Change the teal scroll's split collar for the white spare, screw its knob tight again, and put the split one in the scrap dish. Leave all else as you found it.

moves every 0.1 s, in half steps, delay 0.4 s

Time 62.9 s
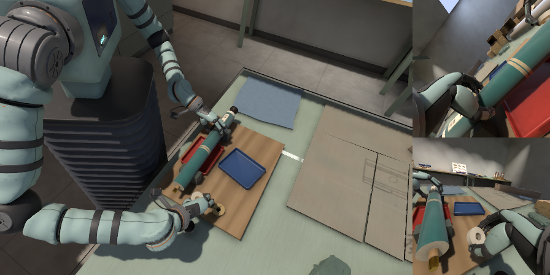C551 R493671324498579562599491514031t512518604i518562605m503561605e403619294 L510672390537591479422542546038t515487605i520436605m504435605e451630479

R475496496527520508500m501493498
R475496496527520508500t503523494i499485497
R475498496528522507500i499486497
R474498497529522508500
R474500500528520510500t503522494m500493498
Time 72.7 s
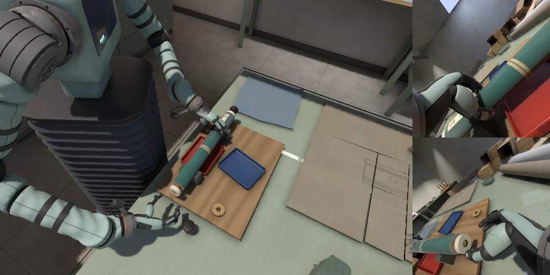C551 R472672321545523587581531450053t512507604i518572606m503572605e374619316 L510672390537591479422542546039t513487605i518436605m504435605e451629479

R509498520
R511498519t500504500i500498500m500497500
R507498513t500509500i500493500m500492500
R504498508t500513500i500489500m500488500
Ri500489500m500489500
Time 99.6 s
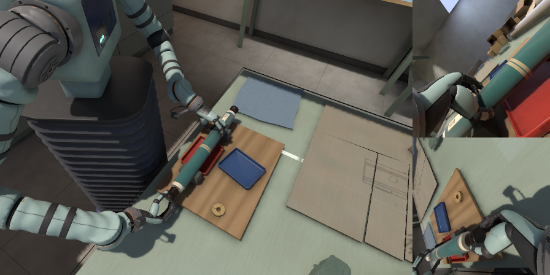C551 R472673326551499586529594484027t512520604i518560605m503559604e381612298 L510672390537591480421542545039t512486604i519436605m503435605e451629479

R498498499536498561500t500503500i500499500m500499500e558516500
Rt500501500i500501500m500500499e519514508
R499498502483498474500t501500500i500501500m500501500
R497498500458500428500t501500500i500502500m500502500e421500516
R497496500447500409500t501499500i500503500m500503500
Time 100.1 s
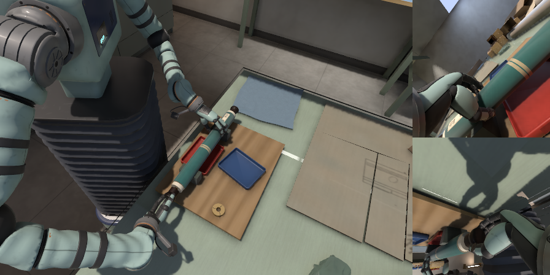C551 R472673326551499586447578532029t512518604i518560605m503559605e407604280 L510671390537591479421542546039t513487604i519436605m503435605e451629479

R499496502445500405500t500494499i500506500m500507500
R499496502443502404500m500505500e396540589
R499496502443502404500t500496500i500503500
R500496500445502405500t500499500
R500498500445502405500t500505501i499496500m500497501
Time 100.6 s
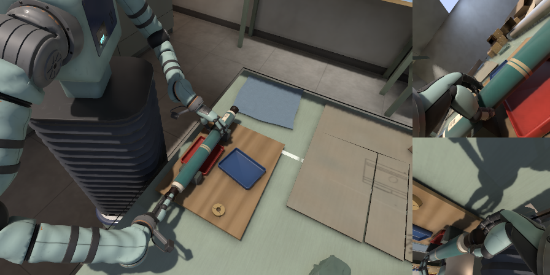C551 R472673325550500587475596515034t512515605i518562605m503561605e396606284 L510672390537591480422542546039t513487604i519436605m504435605e451629479

R499498502445502405500t500506500i499495500m500496500
R498498503449502413500m500496500e523550615
R500500503464504439500t500505500i500495500m500495500
Rt500504500i501500500
R500496503516500528500t500501500i500499500m500499500
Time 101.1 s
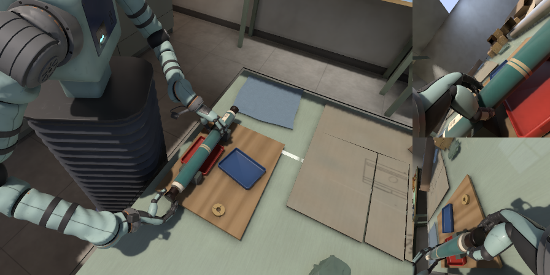C551 R472673325549500587559574467042t512511604i518566605m503566605e376620316 L510672390537591480422542546039t513487604i519436605m504435605e451629479

R499496502542498572500t501515497i500490498m501497499
R500496500552500589500t503528491i499480495m501492497e480440364
R500498500553500594500t504533487i499478493m501489496
R497498500555500595500t504529489i499481493
R497498500555500595500t504527491i499481494m500489497
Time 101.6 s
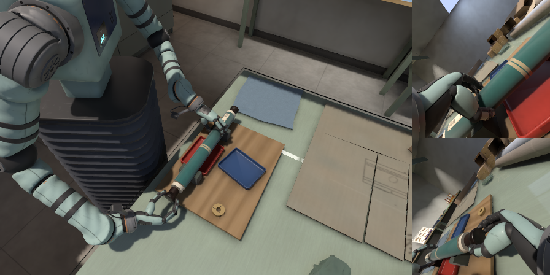C551 R472673326550500586579541454032t512517604i518563605m503560605e378626330 L510672391537591479422542545039t513487604i519436605m504435605e451629479

R498500499554500596500t503523493i499483496m500491498
R497498500554498596500t502520494i499486497m500493498
R497498500553498594500t501515496i499491498m500496499
R498498499550498588500t501510498i499495499m500498499e594502478
R498496499536498561500t500503500i500499500m500499500e561514497
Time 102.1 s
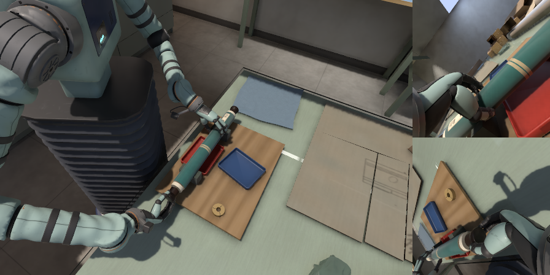C551 R473673326551499586512599494027t513520604i518560605m504559605e385609292 L510672390537591480422542546039t513487604i519436605m504435605e451629479

Rt500501500i500501500m500501500e519514508
R499498502482498471500t501500500i500501500m500501500
R499498502456498427500t501499500i500502500m500502500e419502518 Lt505461485
R498496503447500409500t500499500i500502500m500502500
R499496502445500405500t499494500i500506500m500506500
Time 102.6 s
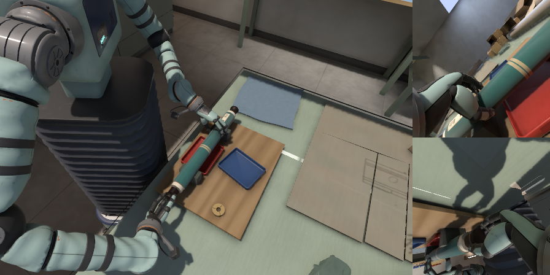C551 R473673326551500586439571537029t512518605i518560606m504559605e409605280 L510672390537591479421542546039t513487604i519436605m504435605e451629479

R500496500443500404500t499494499
R500496500443502404500t500496500
R500496500443502404500t500499500i500501500m500502500
R498498499443502404500t500505500i500496500m500496500
R497498500445502405500t500506500i500495500m500495500
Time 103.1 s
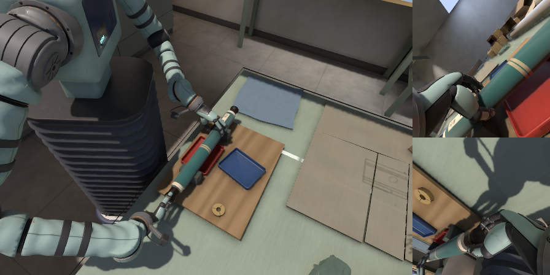C551 R472673326550500587492600505035t513515605i518563606m503562605e390608288 L510672390537591480422542546039t514487604i519436605m504435605e451629479

R498498503448502411500t500506500i500494500m500495500e524550621
R500500503463502437500t500505500i500495500m500495500
R502500501479502465500t500504500i500499500m500499500
R499498502491502485500t500507498i499494498m500498499
R499496502t501520494i499486496m500494498
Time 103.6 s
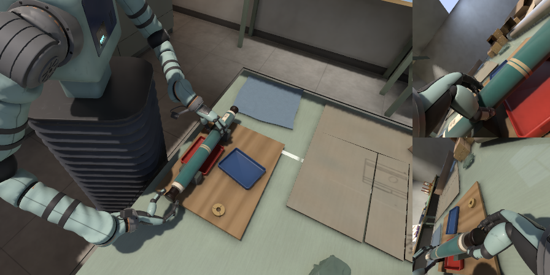C551 R472673325549500587570559460037t513514605i518564606m504563605e376624324 L510671390537591480422542546039t514487604i519436605m504435605e451629479

Rt503529489i499478493m500490496
Rt503527491i499480494m500491497
Rt503525492m501491497
Rt502524492
R498496499505500507500t502520494i500484496m501493498
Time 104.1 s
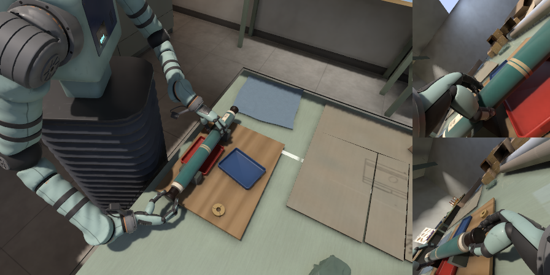C551 R472673326551500586583525451029t513519604i518561605m503560605e381628334 L510672390537591479422542546039t514487604i519436605m504435605e451629479

R500496497525498540500t502518495i500486497m500495499e470474445
R500496497543498575500t502515496i500488497
R497498498553500591500t502513497i500489498m500496499
R497498498555502595500t502511498i500491498e520416324
R497498498555500595500t502510498m500497499
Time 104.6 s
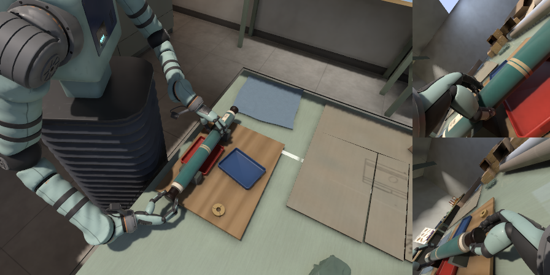C551 R472673326551500586583528451028t512520604i517560605m504559604e381628334 L510672390537591479422542546039t514487604i520436605m504435605e451629479

R497498498555500595500t502510498i499492498
R497498498554500596500
R497498498554498596500t502512497i499491498
R498498496554498596500t502514497
R498496496552498592500t502511498i500493499e588510488
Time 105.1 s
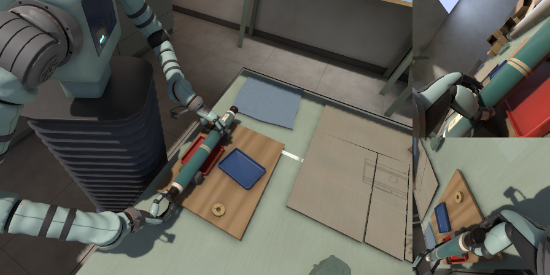C551 R472673326550499586531594483029t512518604i518560605m503559605e382610295 L510672390537591480422542546039t514487604i520436605m504435605e451629479

R498496496536498567500t501504500i500498500m500499500e552524508
R497498498516498531500t500499500i500501500m500501500e516524515
R496498499487498477500t500498500i500501500m500501500e458520520
R496498499458500431500t501498500i500502500m500502500
R497498500447500409500t500498500i500502500m500503500e395512539 Lt502460485i497526491m500514496
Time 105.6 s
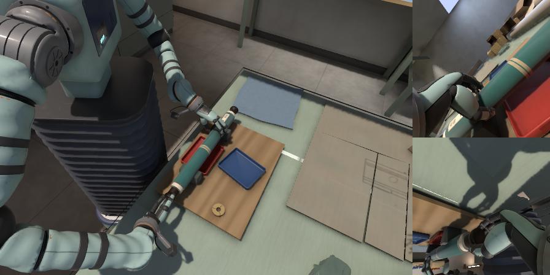C551 R472673325551499586447578533029t512518604i518560605m503559605e408603279 L510672390537591479422542546039t515487604i520436605m504435605e451629479

R499496502445500405500t500496500i500505500m500505500
R500496500445502405500m500505500
R500496500443502404500t501498500
R499498502443502404500
R499498502445502405500t501505500i500496500m501497500
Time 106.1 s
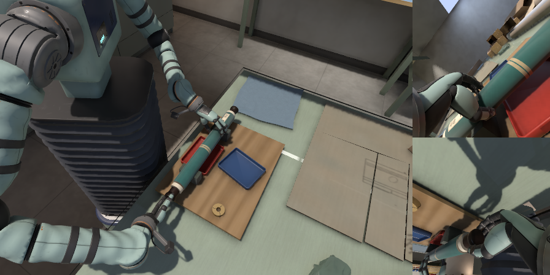C551 R472673325550500587472595516035t512515605i518562606m503561605e396607286 L510672390537591480422542546039t514487604i519436605m504435605e451629479

R498498503445502405500t500506500i500495500m501495500
R499500504447502409500t500506500i500494500e525550617
R500500503463502435500t500505500i500495500m500495500
R502498501482502471500t500505499i500496499m500499500
R500496503514500524500t501515497i499490498m500496499e487490484
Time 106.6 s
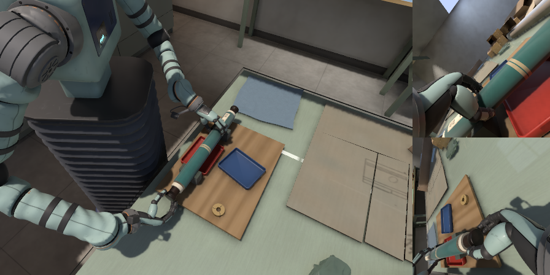C551 R472673324550500587557575468041t513512605i518566606m503566605e376620316 L510672391537591480422542546038t512487604i517436605m503435605e451629479

R499498502542500569500t502524493i499485496m500494498
R500498500553500591500t503522493i499485496
R499498502553500594500t503523492i499483495m500492497e504436347
R499498502553500594500t502520494i499485496m500493498
R502498501555500595500t502517496i499487497m500495499
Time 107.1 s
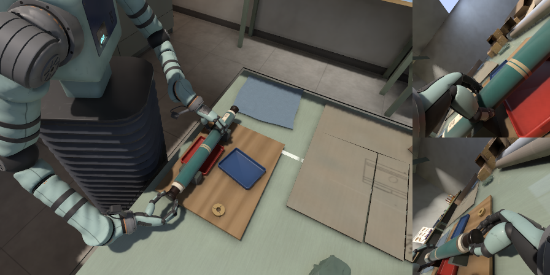C551 R472673325550500586579540454029t512519604i518560605m504560605e379627331 L510672391537591480422542546038t512487604i517436605m503435605e451629479

R502498501555500595500t501515496i499489497m500496499
R500498503555500595500t501512497i499491498m500498500
R500498503555500595500t501510498i499494499m500499500
R500496500552498589500t501507499i500496499m500501500
R500494500537498565500t500503500i500499500m500501500
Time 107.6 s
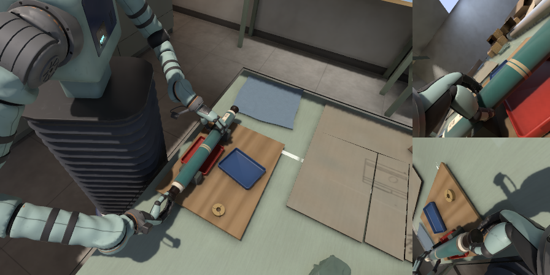C551 R472673325550499586513599493027t513519604i518559605m503558604e384610294 L510672391537591480422542546038t512487604i517436605m503435605e451629479

R502496501518498529500t501501500i500501500
R500496503486500476500t501499500i500501500m500501500e474504507
R499496504459500429500t501499500i500502500m500502500
R499496504448500408500t500498500i500503500m500503500
R500496503445500405500t500495500i500506500m500506500
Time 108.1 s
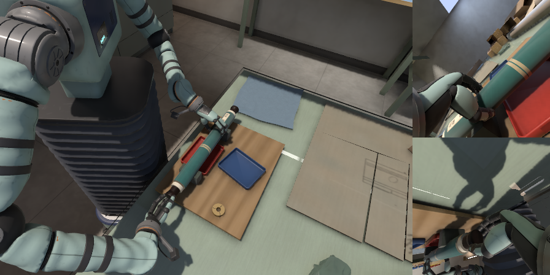C551 R472673325551500586439570536029t512518605i518559605m503559605e409605280 L510672390537591480422542546038t512487604i517436605m503435605e451629479

R500496500443502404500t500494499 Lt506460485
R500496500445502402500t500496500m500504500e402556617
R500496500445502402500t500499500
R500496500443502404500t500505500i500497500m500498500
R500498500445502405500t500506500i500495500m500496500
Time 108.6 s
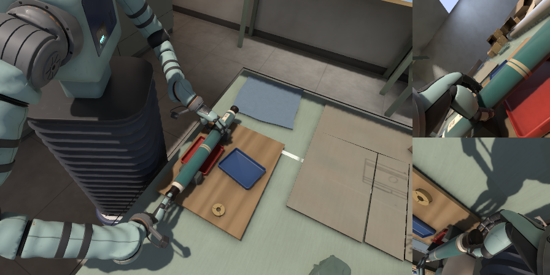C551 R472673325550500587489599506035t513515605i518563605m503562605e392607287 L510672390537591480422542546038t512487604i517436605m503435605e451629479

R499500502448504411500t500506500m500496500e522552620
R499498502463504435500t500505500i500495500m500496500
R499498502481502469500t500504500i500499500m500496500
R500498503513500523500t501508499i499494499m500498500
R500498500541500571500t501518495i499488497m500496499e465460419
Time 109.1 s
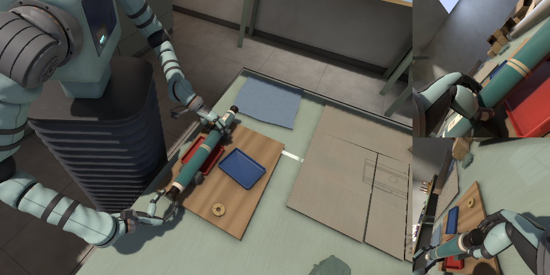C551 R472673325549500587570560461037t513514604i518564605m503564605e377623323 L510672390537591480422542546039t513487604i517436605m503435605e451629479

R500496500553500591500t502522493i499484496m500495498
R499496502556500593500m501494498
R499498502555500595500t503523493i499482495m501492498
R502498501555500595500t503521494i499483496
R502498501555500595500t502519494i499486496m500494498
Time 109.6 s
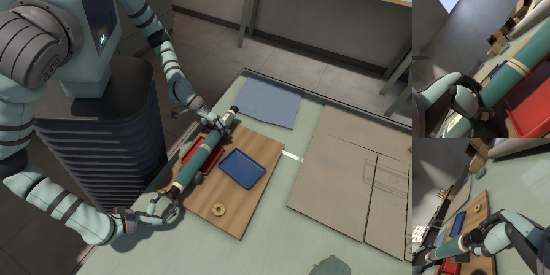C551 R472673325550500587571556459029t513519604i518560605m503560605e376624324 L510672391537591479422542546039t513487604i517436605m503435605e451629479

R499498502554500596500t502516496i500489497m500496499
R499498502554498596500t502512497i500492498m500498499
R502496501552498589500t501508499i500495499m500499500e596504482
R502496501537500563500t500504500i499499500m500500501
R502496501518500529500t501500500i499501500m500501500e524518509
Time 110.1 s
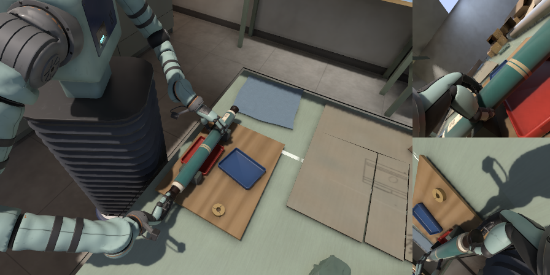C551 R472673325551499586495600504027t512519604i518559605m504558605e391606286 L510672391537591480422542546039t512487604i517436605m503435605e451629479

R500498503486498476500t501499500i499501500m500501500
R499498504459498429500t501499500i500502500m500502500
R498496503447500409500t500499500i500503500m500503500e397508533
R499494502445502402500t499495500i500506500m500506500
R499494502445502402500t500495499i500505500
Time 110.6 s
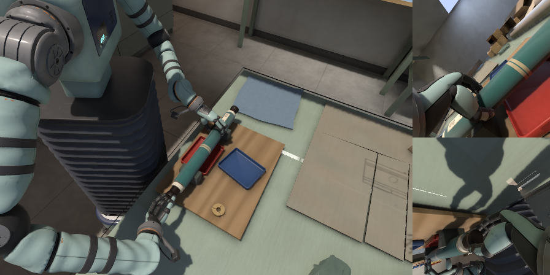C551 R472673325551500586437567538029t512518605i518560605m503559605e410606281 L510672390537591480422542546039t513487604i517436605m503435605e451629479

R500496500443502404500m500504500
R500498500443502404500t500499500m500502500
R500498500443502404500t500505500i500497500m500497500
R499498502445502405500t500506500i500495500m500495500
R498500503448502411500t500506500e523552623
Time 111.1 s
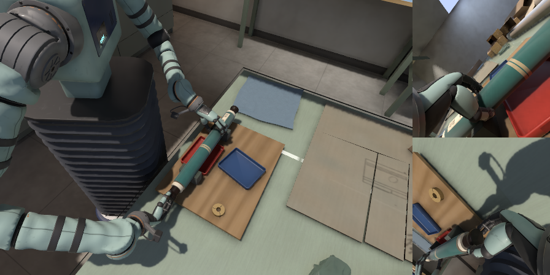C551 R472673325550499587508600496039t512513605i517565605m503564605e386610292 L510672390537591480422542546039t513487604i517436605m503435605e451629479

R500500503463504435500t500505500i500495500m500495500
R502498501479502463500t500504500i501500500 Lt504460485i500526492
R500498500490500484500t501509498i500493498m500498499
R499496502497500495500t502523493i500484496m500494498
Rt503531488i499478493m500491496
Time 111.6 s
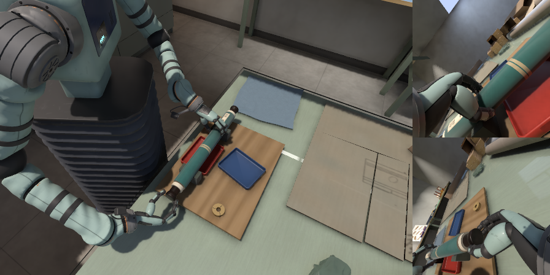C551 R472673325550500587578544456034t513516604i517563605m503562605e378626329 L510672391537591479422542546039t513487604i517436605m503435605e451629479

Rt502527490i499481494m500492497
Rt502525491i499480494m501490497
R500498500505500507500t502517495i499486496m501493498
R502498501525500540500t501511497i499490498m501495499
R500498503543500575500t501509499i499492499m500497500
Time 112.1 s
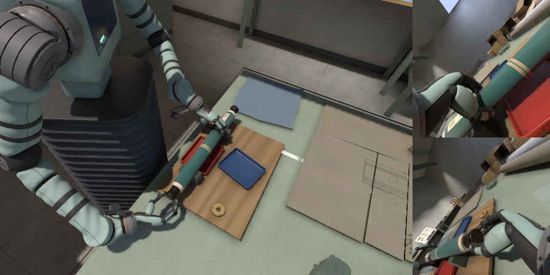C551 R472673325550500586584525451026t513521604i518560605m503559605e381628334 L510672390537591480422542546039t512487604i517436605m503435605e451629479

R500496503552500589500t501507499i500494499m500498500
R502496504555500595500
R502498504555500595500t502507499i500495499
R502498504555500595500
R503496505555500595500
